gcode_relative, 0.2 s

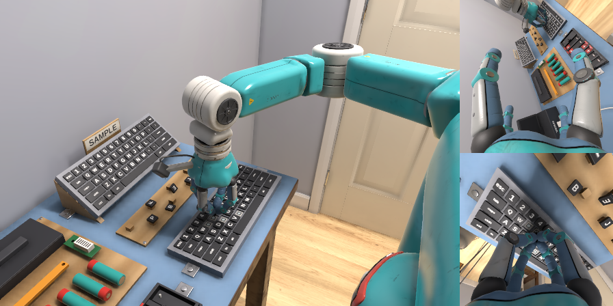R 426 -198 42, -1 0 -100, -1 -100 0, 4, tips 0 -8 121, 10 0 122, 0 9 122, -9 0 122. L 438 201 261, 27 -80 -53, -94 -12 -31, 126, tips 0 73 123, 73 0 123, 0 -73 123, -73 0 123. Base. Camera 190 218 501, 36 -73 -58, -89 -45 2

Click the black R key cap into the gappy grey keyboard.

T1 G91 G1 X-0.3 Y0.7 Z-0.2 A0.0 B0.0 C0.4 S0.0
